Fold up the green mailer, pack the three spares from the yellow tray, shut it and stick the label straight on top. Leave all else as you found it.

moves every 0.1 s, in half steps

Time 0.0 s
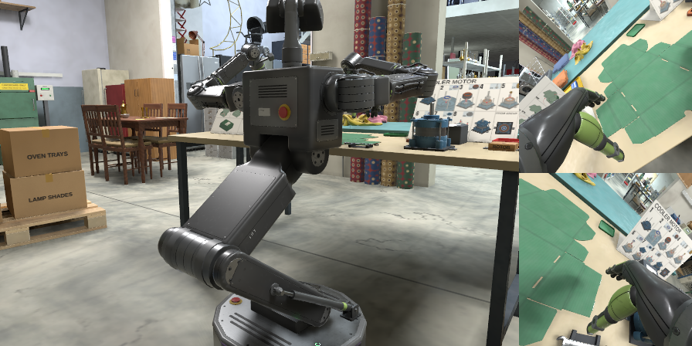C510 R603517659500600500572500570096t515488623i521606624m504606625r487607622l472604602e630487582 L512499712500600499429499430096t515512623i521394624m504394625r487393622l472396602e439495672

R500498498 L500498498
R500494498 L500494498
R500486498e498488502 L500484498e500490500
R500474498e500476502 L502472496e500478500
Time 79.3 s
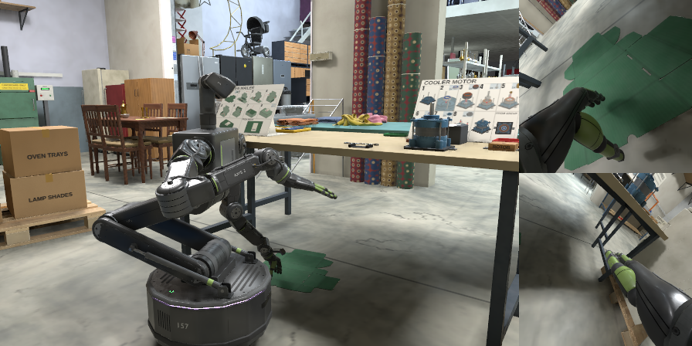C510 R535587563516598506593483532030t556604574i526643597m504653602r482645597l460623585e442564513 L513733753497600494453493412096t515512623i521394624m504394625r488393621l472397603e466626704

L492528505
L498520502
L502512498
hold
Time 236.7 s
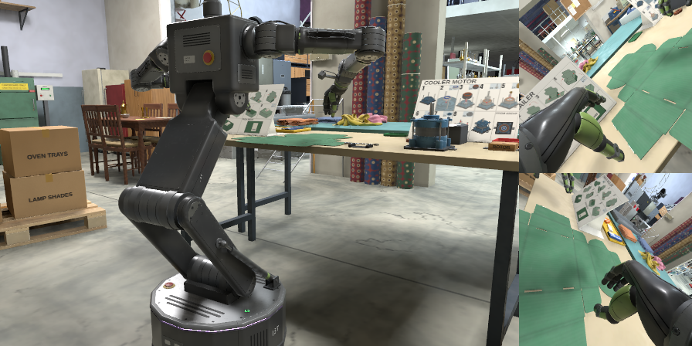C510 R578516686497599513474486596041t515519624i521575625m504575625r487575622l473577609e588457582 L475516736521597512415524453096t515512623i521398625m504394625r488393622l472396602e369476707

R606520496486482495500 L530518395500508500500
R604520494485482493500 L530518397500506500500
R602520494485480493500 L530520401500506500500
R602520494485480493500 L533522405500506500500
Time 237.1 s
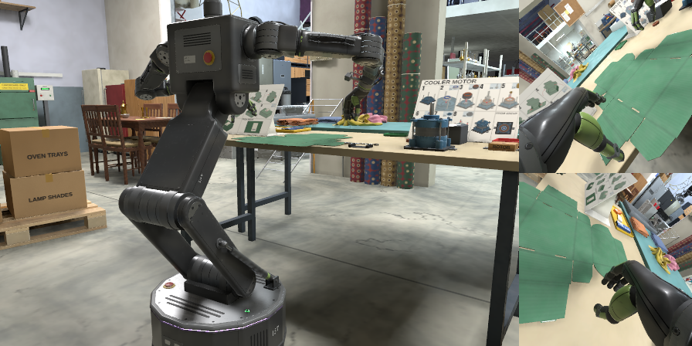C510 R601521684499600502460498592041t515519624i521575625m504575625r487575622l473577609e588460592 L483520714522597511413524457096t515512623i521398625m504394625r488393622l472396602e373485706

R594522497487482493500 L538528415500506500500
R584528496489486493500 L544532426500506500500
R553550490492490495500e485518563 L548534422500508500500
R521572484e489526533 L547536410500508500500
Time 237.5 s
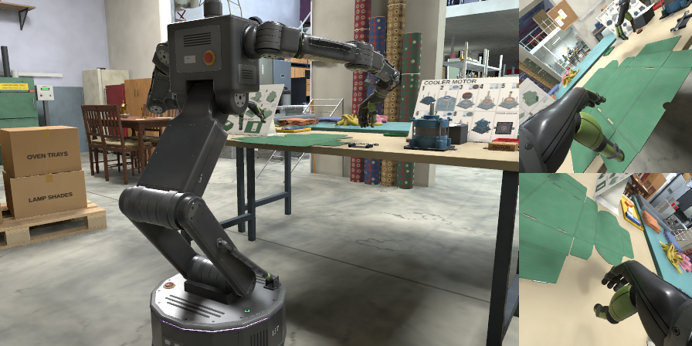C510 R616531683502600495451506587041t515519624i521575625m504575625r487575622l473577609e586464608 L493528697522597510411524462096t515512623i521398625m504394625r488393622l472396602e385500703

R505556486498498496500 L540534401500506500500
R499520492 L530532399500506500500e555562458
L495536412e511540457
R498496500 L457540435e459516459
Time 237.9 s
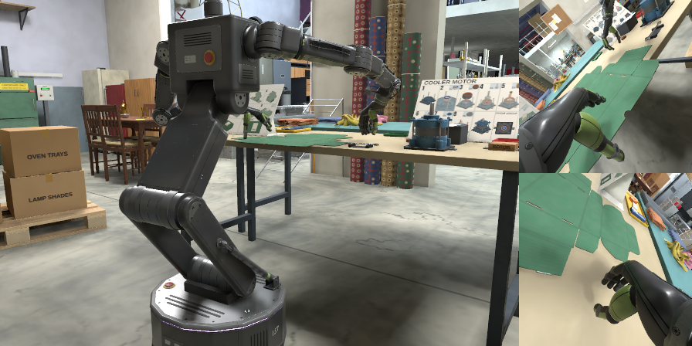C510 R616536681503600494451506587041t515519624i521575625m504575625r487575622l473577609e585467609 L496536677522597509410524464096t515512623i521398625m504394625r488393622l472396602e395513694

L455526461e454504473
hold
L496500498
hold
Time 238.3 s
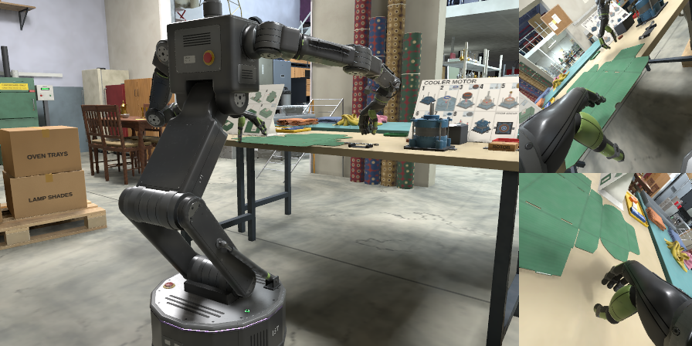C510 R616536682503600494451507587041t515519624i521575625m504575625r487575622l473577609e585467609 L492538674522597509410524464096t515512623i521398625m504394625r488393622l472396602e389513690

hold
hold
hold
R496496500 L496500500
R496496500
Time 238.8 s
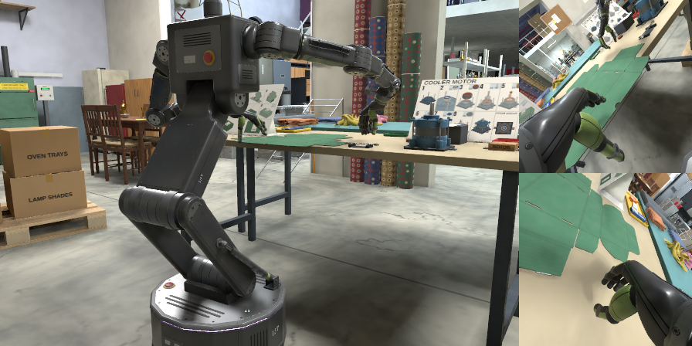C510 R616536682503600494451507587041t515519624i521575625m504575625r487575622l473577609e585467609 L492538674522597509410524465096t515512623i521398625m504394625r488393622l472396602e389513690

hold
hold
L498498500
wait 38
Rt502501501i500502500
Rt522510500i501512501m500509502r500503500l500501500
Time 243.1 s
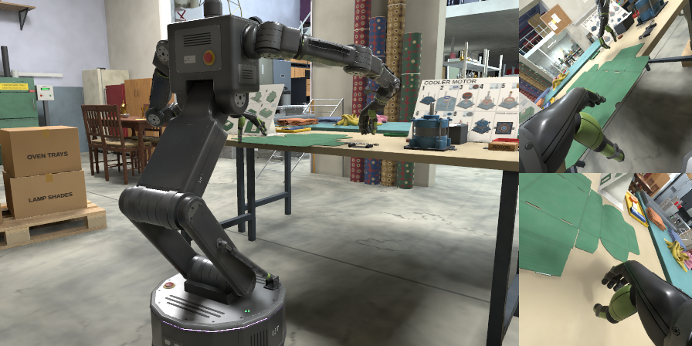C510 R616536682503600494451507587041t517520625i521576626m504575625r487575622l473577609e585467609 L492538674522597509410524464096t515512623i521398625m504394625r488393622l472396602e389513690

Rt545532489i503540493m500526503r499515502l498507499
Rt549552472i504556480m500559491r497545494l494520495
Rt527563458i504546476m501560481r496559481l491532487
Rt496555460m501545476r496547477l491533481
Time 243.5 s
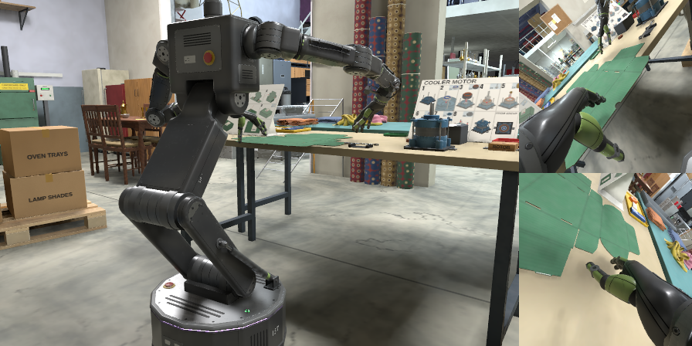C510 R616536682503600494451507587046t572570598i525631609m504632619r484620617l467598604e585467609 L492538674522597509410524464096t515512623i521398625m504394625r488393622l472396602e389513690

Rt485533475i501509492l495521486
Rt491512490i501507493m500508492r499508492l498508493
Rt493504499i501505495m500503496r500504496l498506494
Rt496502500m500502498
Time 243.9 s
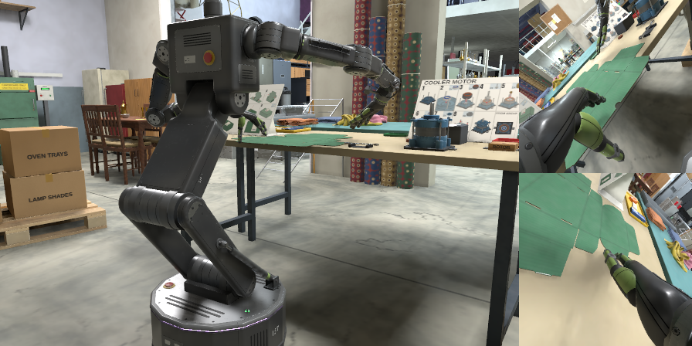C510 R616536682503600494451507587030t558603574i527643597m505653602r482645598l461621588e585467609 L492538674522597509410524464096t515512623i521398625m504394625r488393622l472396602e389513690

Rt496501501l499504496
Rt499501500
hold
hold
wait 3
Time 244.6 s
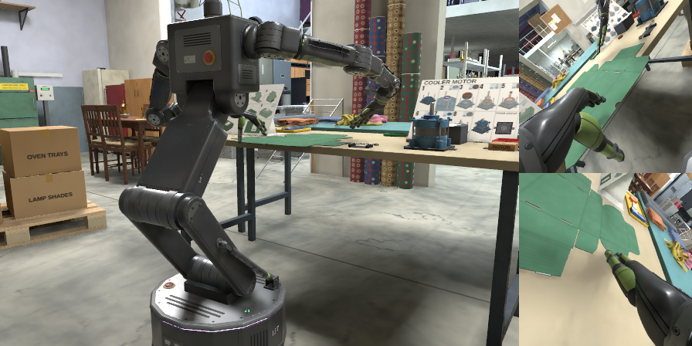C510 R616536682503600494451507587030t556604574i527643597m505654602r482645598l460623585e585467609 L492538674522597509410524464096t515512623i521398625m504394625r488393622l472396602e389513690

L496522498
L496542496
L496540496
L496528498
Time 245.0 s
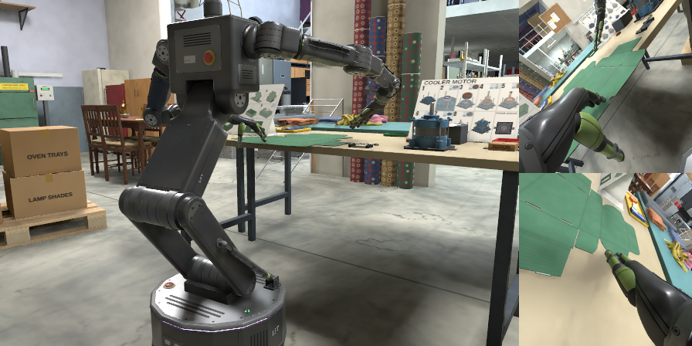C510 R616536682503600494451507587030t556604574i527643597m505654602r482645598l460623585e585467609 L491546673522597509410524465096t515512623i521398625m504394625r488393622l472396602e387514688

L498518500
L498512500
L498514500i500496498
L498516500i500495498
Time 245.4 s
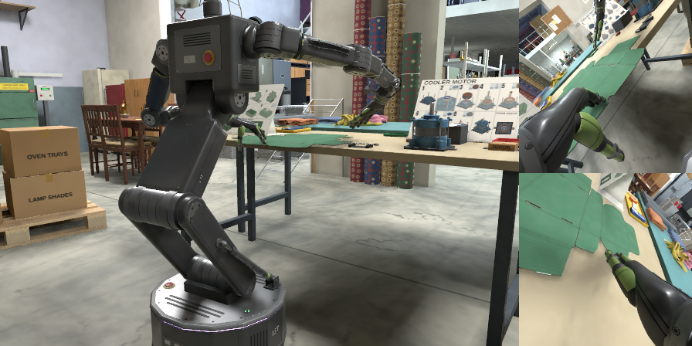C510 R616536682503600494451507587030t556604574i527643597m505654602r482645598l460623585e585467609 L491548673524597510410526465096t515512623i521398625m504393625r488393622l472396602e385514687

Li500496499
hold
Lm501501501
hold
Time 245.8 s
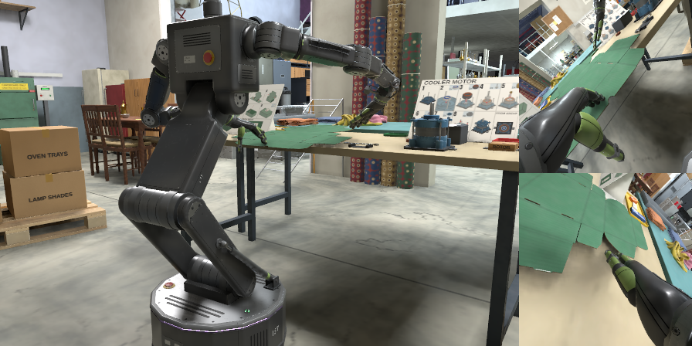C510 R616536682503600494451507587030t556604574i527643597m505654602r482645598l460623585e585467609 L491548673524597510410526465096t515512623i521394624m504393625r488393622l472396602e385514686

hold
hold
Lm501501502
hold
